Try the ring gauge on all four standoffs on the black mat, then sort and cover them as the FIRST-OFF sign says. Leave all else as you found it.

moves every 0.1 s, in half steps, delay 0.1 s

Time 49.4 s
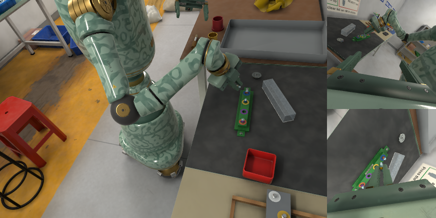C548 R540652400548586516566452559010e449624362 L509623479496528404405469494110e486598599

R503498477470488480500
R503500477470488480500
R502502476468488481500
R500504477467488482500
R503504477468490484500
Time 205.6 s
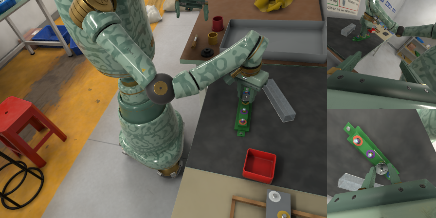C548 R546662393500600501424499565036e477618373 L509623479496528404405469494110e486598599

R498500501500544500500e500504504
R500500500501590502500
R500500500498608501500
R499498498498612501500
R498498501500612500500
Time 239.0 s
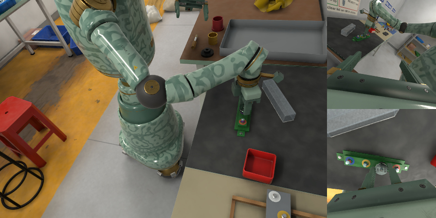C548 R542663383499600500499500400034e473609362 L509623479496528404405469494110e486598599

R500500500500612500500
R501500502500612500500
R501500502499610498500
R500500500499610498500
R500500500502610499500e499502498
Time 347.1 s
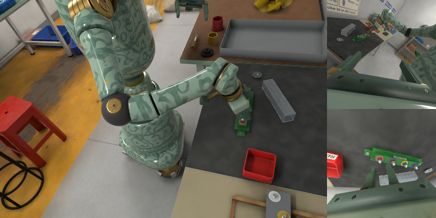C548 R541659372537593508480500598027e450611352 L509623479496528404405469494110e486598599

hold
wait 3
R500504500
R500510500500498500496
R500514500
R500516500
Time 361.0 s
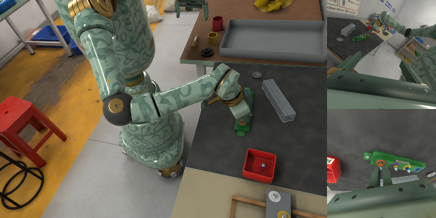C548 R541664372536593508478500598009e450612353 L509623479496528404405469494110e486598599

R500512500
R500510500
R500512500
R500500500
hold
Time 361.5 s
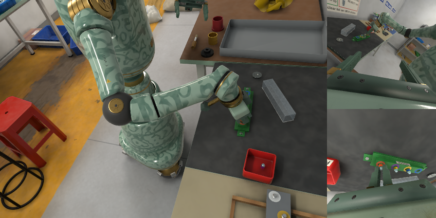C548 R541665372536593508478500598009e450612353 L509623479496528404405469494110e486598599

hold
hold
hold
hold
R500500500500500500513
hold
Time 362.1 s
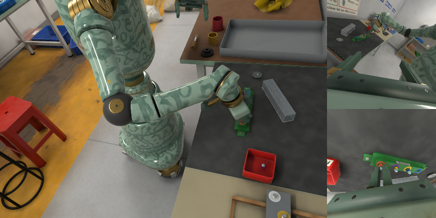C548 R541665372535593508478500598009e450612353 L509623479496528404405469494110e486598599

hold
hold
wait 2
R500480500
R499462503500504500500
R501466509500514500500
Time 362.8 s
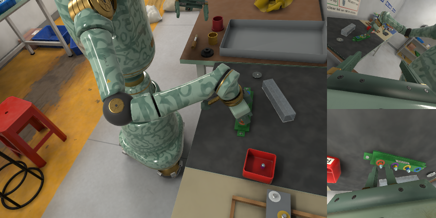C548 R541662372536593508479500598022e450612353 L509623479496528404405469494110e486598599

R505480516499524503500
R508488521500532504500
R508492526500536504506
R508494526499536503500
R508494526501536502500
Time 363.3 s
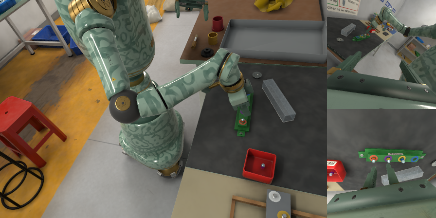C548 R542658377534594499505500600028e455611354 L509623479496528404405469494110e486598599

R507496524501536502500
R507498524498538501500
R507500524498538501500
R507498524499536498500
R507500524499536498500
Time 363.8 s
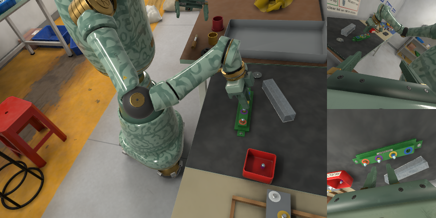C548 R545658384530594487539501592028e462615359 L509623479496528404405469494110e486598599

R507500524499536498500
R507502524498536497500
R507502524498536497500
R505504520498530497500e519518533
R503506517498524497500
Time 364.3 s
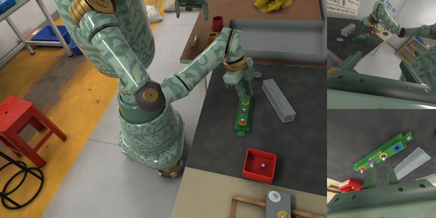C548 R547658390526593476567500575028e469618367 L509623479496528404405469494110e486598599

R502506511498516497500
R501506506499510498500
hold
R499500503500502500500
hold
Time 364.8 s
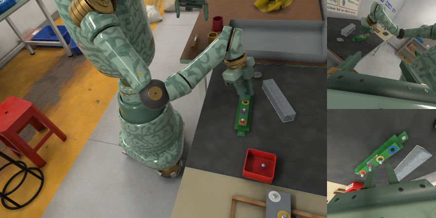C548 R547659392525593472574500567028e472621371 L509623479496528404405469494110e486598599

hold
R500500500
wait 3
R499504498
R499510498501498502496
R499516498
R500518500
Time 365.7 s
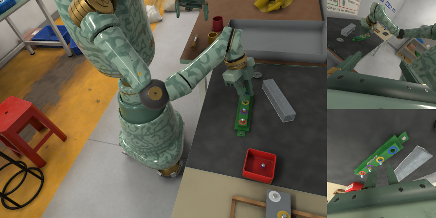C548 R547661392525593472574500567024e472621371 L509623479496528404405469494110e486598599

R500516500
R500512500
R500508500
R500504500
hold
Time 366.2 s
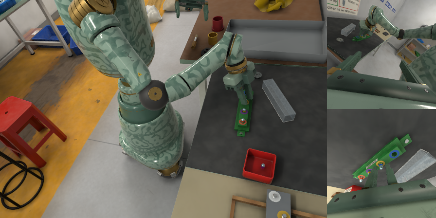C548 R547664392524593472574500567024e471622372 L509623479496528404405469494110e486598599

R498500501
R498500501502500499496
hold
hold
hold
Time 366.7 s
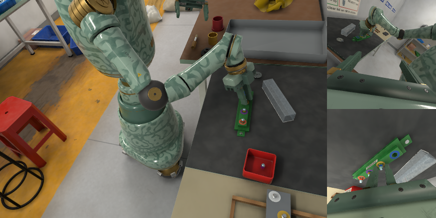C548 R547665392525593473574500567020e471622372 L509623479496528404405469494110e486598599

R499498498500500500487
hold
hold
hold
R500500500498500501497
hold
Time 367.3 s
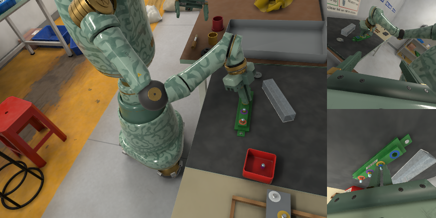C548 R547665392525593473574500567009e471622372 L509623479496528404405469494110e486598599

hold
R500486500
R499474503
R505474520
R510484538
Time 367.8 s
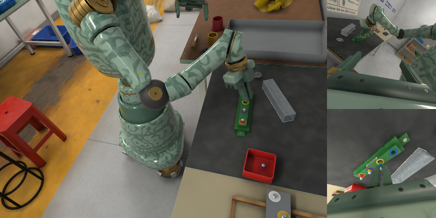C548 R547662392525593473574500567009e471621372 L509623479496528404405469494110e486598599

R513492543
R513496539
R508500530
R507500519
R502500508
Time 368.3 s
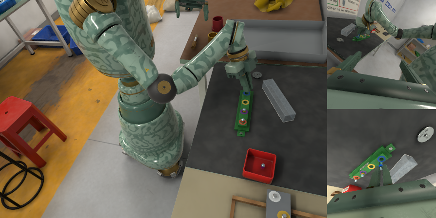C548 R551660402524593472574501567009e477622378 L509623479496528404405469494110e486598599

hold
hold
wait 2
R500502500
R498506501
R498508501
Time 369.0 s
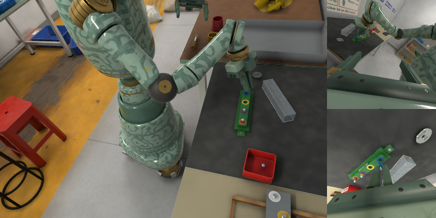C548 R551661403524593472574500567008e478622379 L509623479496528404405469494110e486598599

R500508500502500499500
R500508500
R500508500
R498510501
R498510501
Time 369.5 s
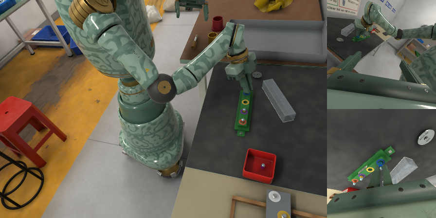C548 R551663403525593473574500567008e477623379 L509623479496528404405469494110e486598599

R500508500
R500508500
R498508501
R498510501
R498512501
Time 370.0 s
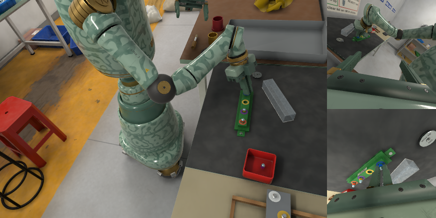C548 R551665403525593473574500567009e477623379 L509623479496528404405469494110e486598599

R500500500
hold
R500500500
hold
hold
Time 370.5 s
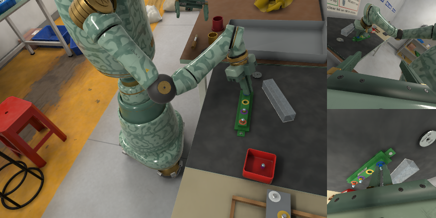C548 R551665403525593473574500567008e477623379 L509623479496528404405469494110e486598599

hold
R498500501500500500513
hold
hold
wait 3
R500482500
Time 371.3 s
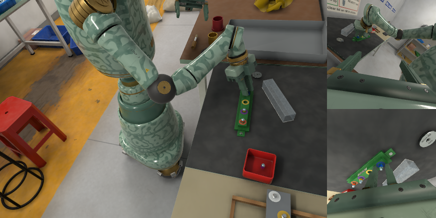C548 R551665403525593473574500567021e477623379 L509623479496528404405469494110e486598599

R498468497500500500506
R490464475
R484468452500502500500
R477480432499502498500
R475492424
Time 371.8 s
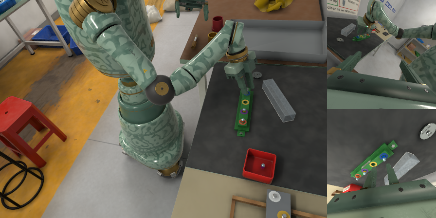C548 R549658398525593473574500567027e475621375 L509623479496528404405469494110e486598599

R477500432
R482504448498502501500
R487508466
R493508481
R497506490
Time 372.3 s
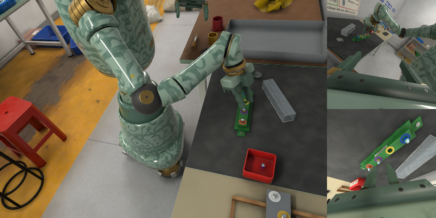C548 R544658382525593472575500566027e467618365 L509623479496528404405469494110e486598599

hold
hold
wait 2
R498506501500498500500
R498512501503498501496
R499516498
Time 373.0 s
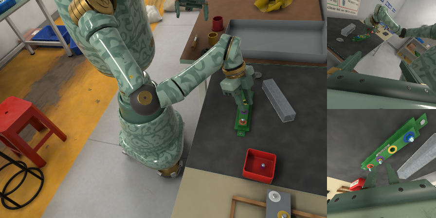C548 R544659381525593472575500566027e466618364 L509623479496528404405469494110e486598599

R499516498
R500516500
R500514500
R498510501
R498506501
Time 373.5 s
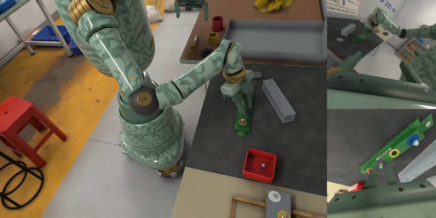C548 R544664381525593473575500567023e465619364 L509623479496528404405469494110e486598599

hold
hold
R500498500500500500496
hold
hold
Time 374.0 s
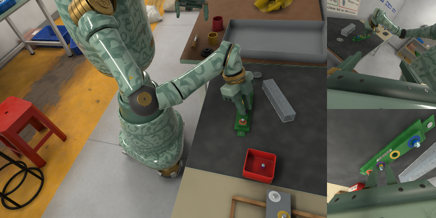C548 R544665381524593473575500567020e465619365 L509623479496528404405469494110e486598599

R500500500500500500487
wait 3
R498500501500500500497
hold
hold
R499488498
R499476503
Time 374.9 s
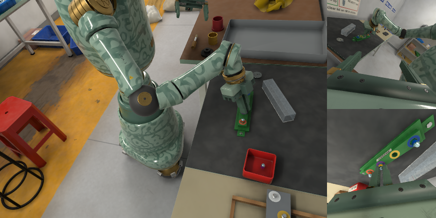C548 R544665381524593473575500567009e465619365 L509623479496528404405469494110e486598599

R505474520
R513482539
R514490545
R513496539e522512529
R509500527
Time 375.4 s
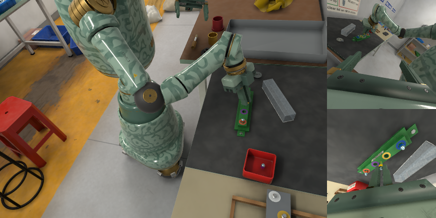C548 R546660388524593473575500567009e469619368 L509623479496528404405469494110e486598599

R504502519
hold
hold
R500498500
hold
hold
